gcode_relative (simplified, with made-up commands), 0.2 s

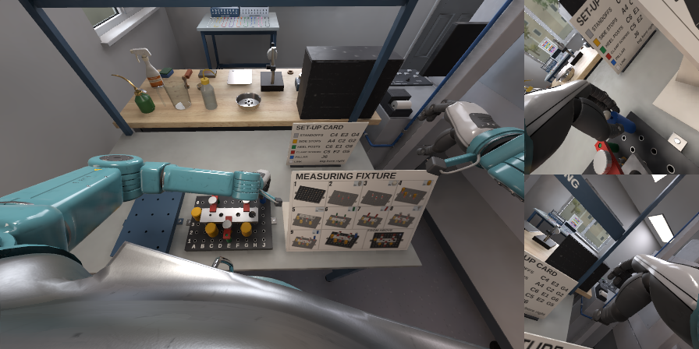R 501 -269 384, 56 0 -83, 83 0 56, 65, tips 15 6 125, 24 87 125, 7 87 126. L 427 98 94, 1 -2 -100, -100 -1 0, 19, tips 14 -28 124, 24 -62 125, 6 -62 125. Base. Head 14 53. Camera 96 18 660, 58 15 -80, 25 -97 0

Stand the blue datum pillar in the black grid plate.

T1 G91 G1 X0.0 Y0.0 Z0.0 A0.0 B0.0 C0.0 S66.0
T2 G91 G1 X0.0 Y0.0 Z0.0 A0.0 B0.0 C0.0 S4.4
